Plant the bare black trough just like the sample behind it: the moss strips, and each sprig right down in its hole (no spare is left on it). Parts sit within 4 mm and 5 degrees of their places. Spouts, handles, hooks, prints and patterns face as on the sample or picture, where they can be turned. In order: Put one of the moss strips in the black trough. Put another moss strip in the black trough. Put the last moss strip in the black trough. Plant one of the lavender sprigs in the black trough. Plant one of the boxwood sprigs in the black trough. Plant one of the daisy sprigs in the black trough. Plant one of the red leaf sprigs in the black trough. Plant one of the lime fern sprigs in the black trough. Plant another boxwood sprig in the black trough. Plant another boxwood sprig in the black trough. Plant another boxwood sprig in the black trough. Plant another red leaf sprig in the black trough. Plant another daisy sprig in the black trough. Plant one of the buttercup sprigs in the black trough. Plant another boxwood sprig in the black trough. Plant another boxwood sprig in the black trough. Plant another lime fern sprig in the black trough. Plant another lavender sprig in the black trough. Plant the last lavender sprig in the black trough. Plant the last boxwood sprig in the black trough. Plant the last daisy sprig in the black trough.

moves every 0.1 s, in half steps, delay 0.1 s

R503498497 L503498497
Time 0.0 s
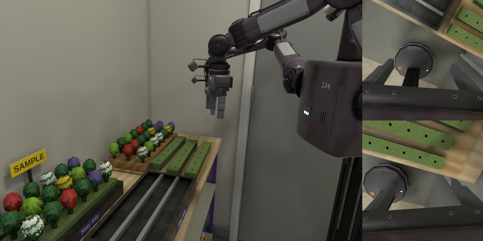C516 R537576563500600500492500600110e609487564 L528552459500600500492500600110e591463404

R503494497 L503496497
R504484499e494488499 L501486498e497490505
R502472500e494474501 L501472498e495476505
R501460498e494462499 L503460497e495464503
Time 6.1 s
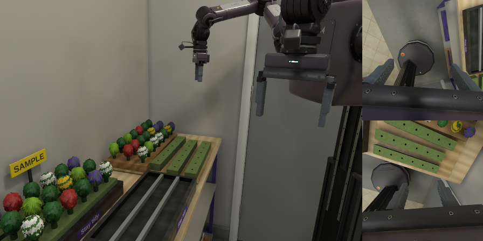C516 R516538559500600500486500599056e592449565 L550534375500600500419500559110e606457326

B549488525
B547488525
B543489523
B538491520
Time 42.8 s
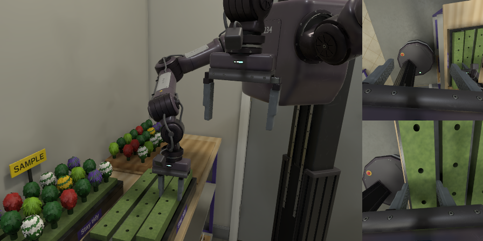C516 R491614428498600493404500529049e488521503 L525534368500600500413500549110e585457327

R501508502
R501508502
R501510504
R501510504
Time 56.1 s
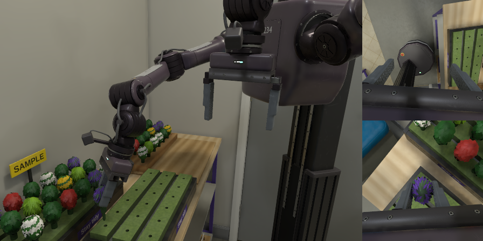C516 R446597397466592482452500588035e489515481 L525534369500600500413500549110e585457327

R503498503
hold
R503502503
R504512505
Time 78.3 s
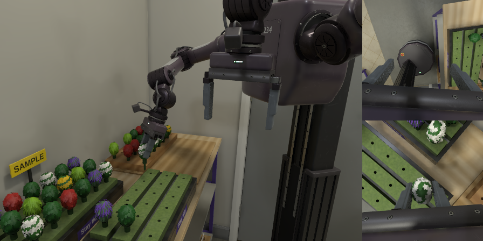C516 R466593460466592482453500588036e501512549 L525534369500600500413500549110e585457327

R520498395e453524398
R522498395e460522393
R522498395e470520392
R520498395e480518390
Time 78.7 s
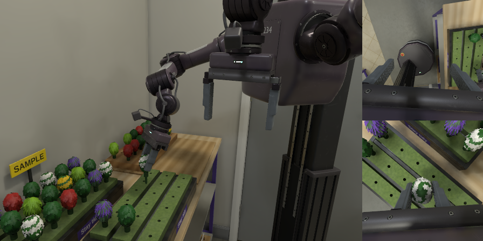C516 R469594440466592482453500588036e491518526 L525534369500600500413500549110e585457327

R522498395e488512390
R522500395e495508391
R520500395
R521500397
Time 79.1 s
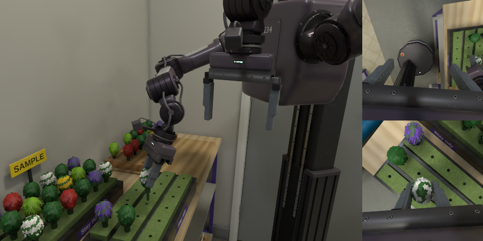C516 R474594413466592482453500588036e488521502 L525534368500600500413500549110e585457327

R521500397
R519508410
R514518438
R508518468
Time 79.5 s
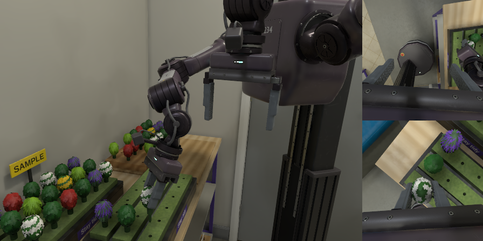C516 R478595393466592482453500588036e492522479 L525534368500600500413500549110e585457327

R503508490
hold
R501498504
hold
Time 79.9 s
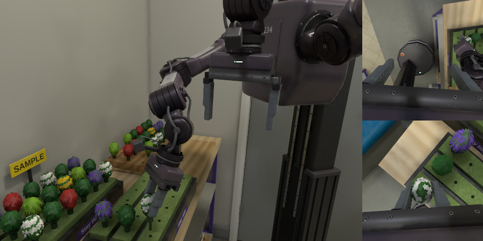C516 R478598388466592482453500588036e494522475 L525534369500600500413500549110e585457327

R503504501
R501512502
R499520504
R499522504e501502497
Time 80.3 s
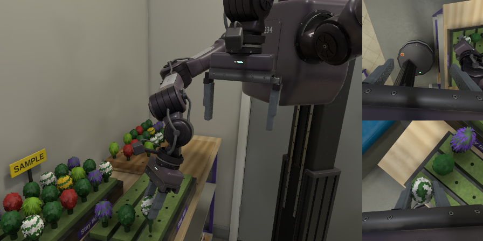C516 R478600388466592482453500588036e495523475 L525534368500600500413500549110e585457327

R499524504e501502497
R501522502e505504496
R503524503
R503526503
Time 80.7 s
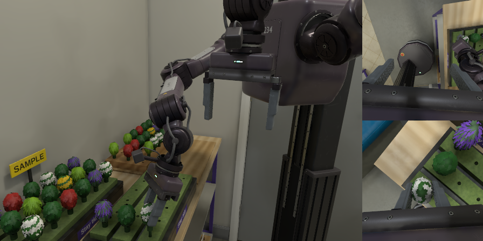C516 R478605388466592482453500588036e495524475 L525534369500600500413500549110e585457327

R503526503
R503522503
R501516504
hold
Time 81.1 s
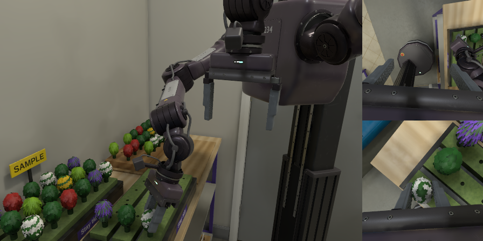C516 R478609388466592482453500588036e496525475 L525534369500600500413500549110e585457327

hold
hold
R501498502500500500500
hold
hold
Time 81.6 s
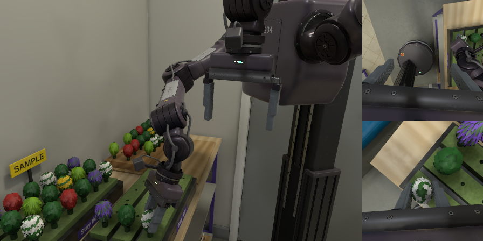C516 R478609388466592482453500588036e496526475 L525534368500600500413500549110e585457327

hold
R501498504500500500526
hold
hold
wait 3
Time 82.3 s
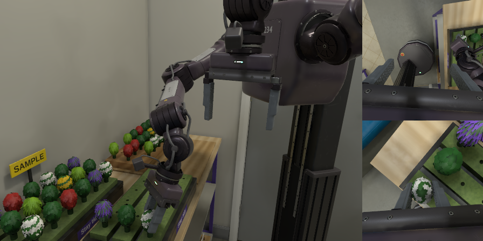C516 R478609388466592482453500588036e496526475 L525534368500600500413500549110e585457327

hold
hold
hold
R503478501
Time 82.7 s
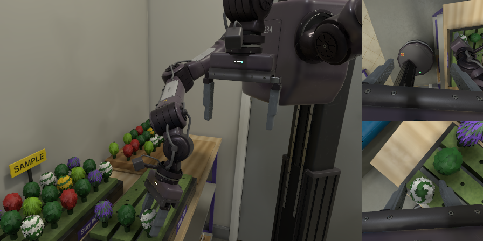C516 R478609389466592482453500588062e496526475 L525534368500600500413500549110e585457327

R503452503
R500426511
R497414522e479470514
R488432551
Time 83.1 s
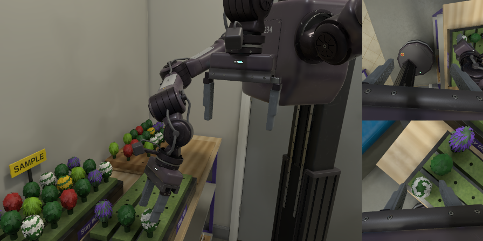C516 R478597390466592481452500588062e494523476 L525534368500600500413500549110e585457327

R476464583
R470490602
R470502606
R472506606e491494599
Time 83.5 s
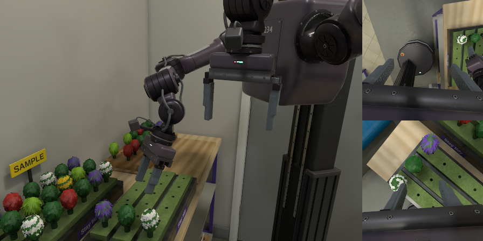C516 R472591408466592482453500588062e489521491 L525534369500600500413500549110e585457327

R473504603
R472504601
R471506604
R471506604
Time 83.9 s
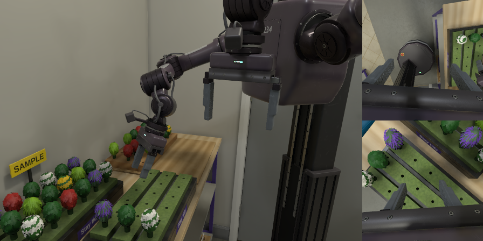C516 R466592430466592482452500588062e488519514 L525534368500600500413500549110e585457327

R471506604
R471504604500498500500e530474591
R471504604
R470504602
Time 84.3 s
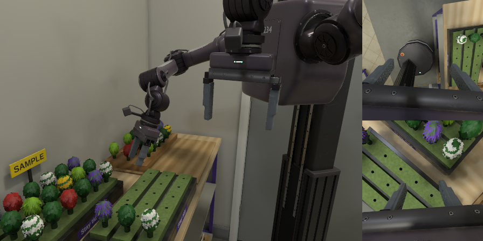C516 R459593453466592481452500588062e494516536 L525534369500600500413500549110e585457327

R470506602
R471506604
R471506604
R472506601
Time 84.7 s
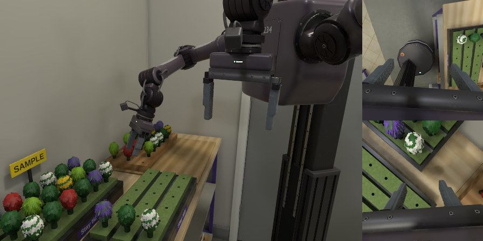C516 R452594476466592481452500588062e505510553 L525534369500600500413500549110e585457327

R472504601e537470540
R470504602
R472504601
R474508600
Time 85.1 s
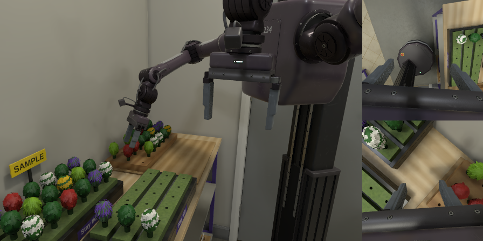C516 R445596498466592481452500588062e514504563 L525534369500600500413500549110e585457327

R473510599
R477516580
R485522552
R494518525
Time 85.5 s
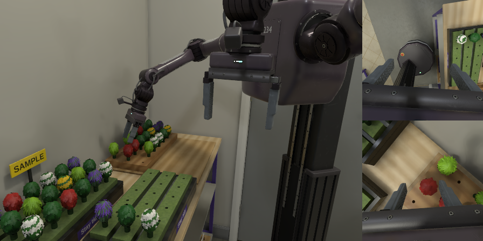C516 R440599517466592481452500588062e520502567 L525534369500600500413500549110e585457327

R500506506
hold
hold
hold
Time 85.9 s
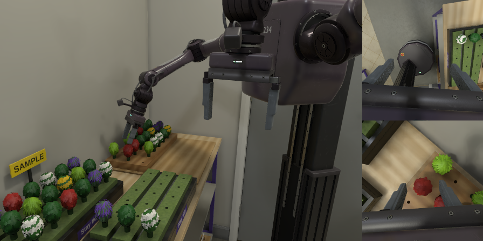C516 R439601519466592481452500588062e520502567 L525534369500600500413500549110e585457327

hold
R502518499
R504540499
R504552499
R502552499
